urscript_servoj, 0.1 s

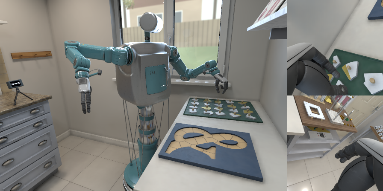R joints 79 143 -91 137 -108 41 -147, 191 -539 259, 0 0 -100, 88 -47 0, 96, tips 15 -12 123, 21 106 124, 4 106 125. L joints -3 44 15 124 42 -81 13, 405 397 171, 0 0 -100, -100 0 0, 9, tips 15 -30 124, 15 -64 125, 6 -43 74. Torso joints 390. Base. Camera 950 -834 527, -73 62 -28, 66 75 -4
servoj([1.3750, 2.4958, -1.5822, 2.3865, -1.8915, 0.7216, -2.5722]) # right
rq_move(0) # right
set_thumb([0.015, -0.012, 0.123]) # right
set_index([0.021, 0.106, 0.124]) # right
set_middle([0.004, 0.106, 0.125]) # right
servoj([-0.0477, 0.7684, 0.2658, 2.1588, 0.7401, -1.4130, 0.2338]) # left
rq_move(231) # left
set_thumb([0.015, -0.030, 0.124]) # left
set_index([0.015, -0.064, 0.125]) # left
set_middle([0.006, -0.043, 0.074]) # left
set_torso([0.390])
set_base([0.000, 0.000, 0.0000])

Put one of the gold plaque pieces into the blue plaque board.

servoj([1.3744, 2.4843, -1.5868, 2.3714, -1.8879, 0.7182, -2.5776]) # right
servoj([-0.0362, 0.7688, 0.2517, 2.1619, 0.7315, -1.4205, 0.2429]) # left
rq_move(233) # left
set_thumb([0.016, -0.030, 0.124]) # left
set_index([0.016, -0.064, 0.125]) # left
set_base([0.009, -0.021, 0.0393])
